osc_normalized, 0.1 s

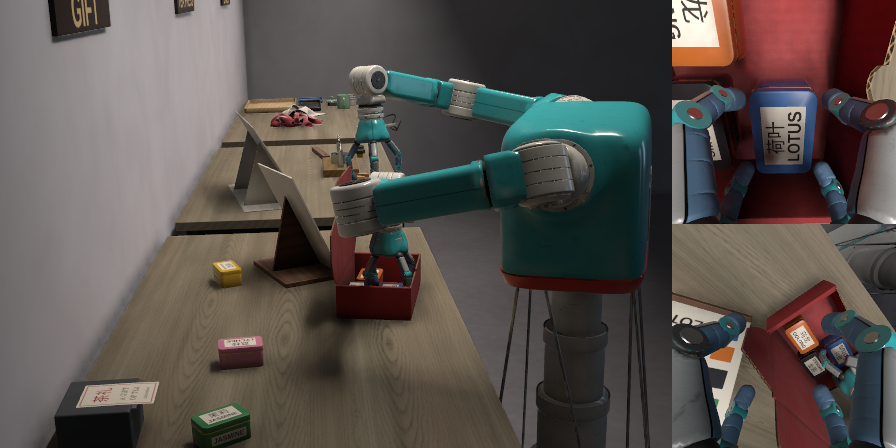R 478 -193 249, -7 6 -100, -35 93 9, 81, tips 0 -48 123, 47 0 123, 0 47 123, -47 0 123. L 386 5 51, 0 -2 -100, -58 -81 2, 82, tips 0 48 123, 48 0 123, 0 -48 123, -48 0 123. Base. Camera -129 1720 665, 33 -91 -26, -94 -34 -3

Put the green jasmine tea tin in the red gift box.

[0.000, 0.000, 0.000, 0.000, 0.000, 0.000, -0.29, 0.000, 0.000, 0.000, 0.000, 0.000, 0.000, 0.000, 0.000, 0.000, 0.000, 0.000, 0.000, -0.004, 0.031, 0.087, 0.006, 0.001, 0.008, -0.30, 0.000, 0.000, 0.000, 0.000, 0.000, 0.000, 0.000, 0.000, 0.000, 0.000, 0.000, 0.000, 0.000, 0.000, 0.000]
